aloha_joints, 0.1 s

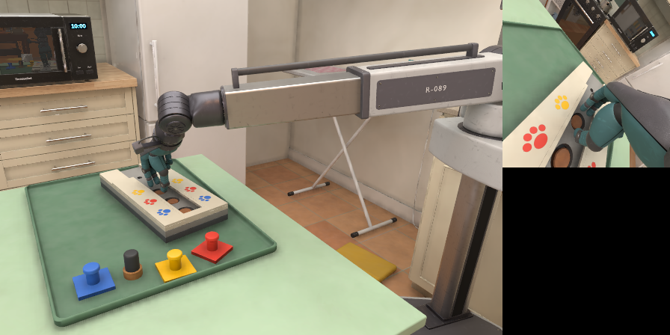R joints 12 84 258 -36 -71 63, 802 -253 58, -10 -4 -99, 36 -93 0, 33, tips 15 23 122, 24 71 123, 6 71 123, -8 29 73, -18 30 64. Torso joints 635. Camera 886 647 470, -31 -87 -38, -94 33 2
[0.203, 1.467, 0.258, -0.623, -1.231, 1.099, 0.35, 0.015, 0.023, 0.122, 0.024, 0.071, 0.123, 0.006, 0.071, 0.123, -0.008, 0.029, 0.073, -0.018, 0.030, 0.064, 0.635]

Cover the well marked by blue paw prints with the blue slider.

[0.186, 1.488, 0.257, -0.604, -1.225, 1.058, 0.44, 0.015, 0.019, 0.122, 0.024, 0.075, 0.123, 0.006, 0.076, 0.123, -0.008, 0.030, 0.076, -0.018, 0.032, 0.068, 0.635]
